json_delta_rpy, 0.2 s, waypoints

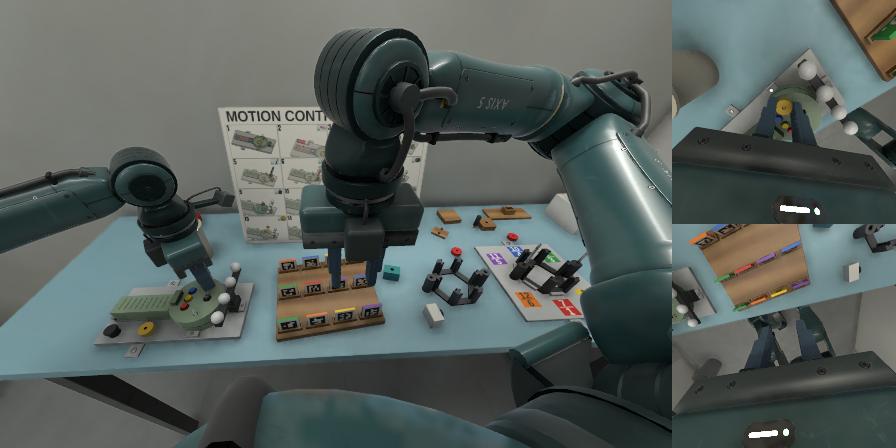R 274 -107 177, 0 0 -100, -28 -96 0, 33. L 434 117 66, 0 0 -100, -94 -33 0, 21. Base. Head -19 40. Camera 110 -27 415, 72 -25 -64, -32 -95 0

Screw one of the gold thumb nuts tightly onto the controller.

{"right": {"position": {"x": 0.1, "y": 0.0, "z": 0.1}}, "left": {"position": {"x": -0.2, "y": -0.2, "z": 0.0}, "rotation": {"roll": 0.0, "pitch": 0.0, "yaw": -2.0}, "grip": 0.11}, "base": {"forward": 0.0, "left": 0.1, "turn_left": 0.0}}
